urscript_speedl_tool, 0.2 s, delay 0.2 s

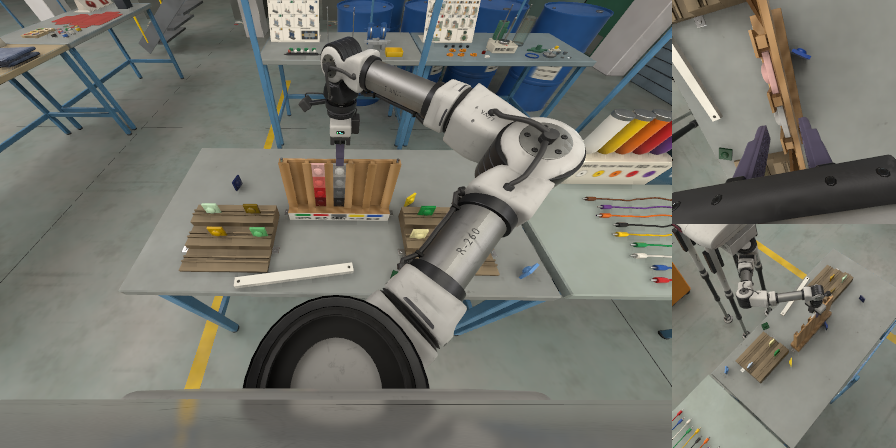R 11 393 510, 0 100 0, 2 0 100, 36. Base. Head 0 54. Camera 644, 0 81 58, 100 0 0

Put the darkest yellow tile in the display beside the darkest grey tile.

speedl(in_tool([0.175, -0.033, -0.078, 0.00, 0.00, 0.00]), a=5)
rq_move(171)
set_base([0.000, 0.000, 0.00])
set_head([0.00, 0.00])
